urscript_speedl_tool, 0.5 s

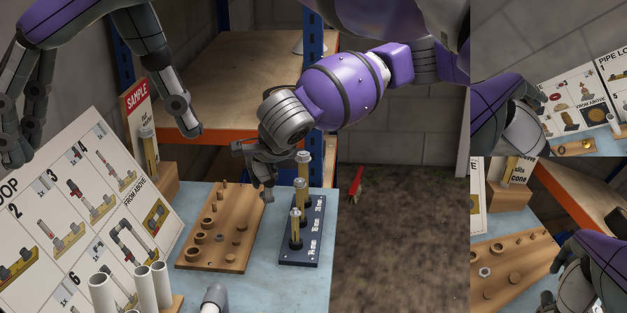R 12 512 841, 0 100 1, -26 -1 96, 16, tips 17 25 106, 17 69 108, 7 44 74, -10 40 66. L -103 148 345, 0 100 0, 100 0 8, 96, tips 15 12 123, 21 -106 124, 4 -106 125, -13 -107 122. Base. Camera 597, -3 45 89, 100 7 0

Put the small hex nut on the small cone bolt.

speedl(in_tool([0.076, 0.003, 0.036, 0.00, -0.01, 0.67]), a=5) # right
rq_move(212) # right
set_thumb([0.000, 0.000, 0.000]) # right
set_index([0.000, 0.000, 0.000]) # right
set_middle([0.000, 0.000, 0.000]) # right
set_ring([0.000, 0.000, 0.000]) # right
speedl(in_tool([0.000, 0.000, 0.000, 0.00, 0.00, 0.00]), a=5) # left
rq_move(0) # left
set_thumb([0.000, 0.000, 0.000]) # left
set_index([0.000, 0.000, 0.000]) # left
set_middle([0.000, 0.000, 0.000]) # left
set_ring([0.000, 0.000, 0.000]) # left
set_base([0.000, 0.000, 0.000])
